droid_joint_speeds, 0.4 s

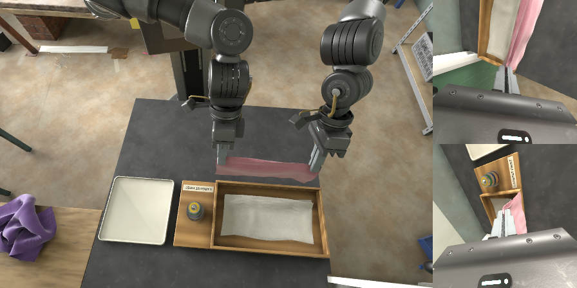R joints 126 -10 -121 73 -68 19 97, 634 -11 179, 42 -12 -90, -86 25 -44, 3. L joints 123 23 -122 79 -56 16 -136, 699 212 178, 42 -13 -90, -86 25 -44, 4. Torso joints 582. Camera 859 -79 718, -44 11 -89, 21 98 1

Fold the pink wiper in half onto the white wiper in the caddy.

[-0.40, -0.24, -0.19, -0.90, 0.07, -0.54, -0.51, 0.95, -0.35, -0.14, -0.02, -0.66, 0.60, -0.26, -0.31, 0.95, 0.002]
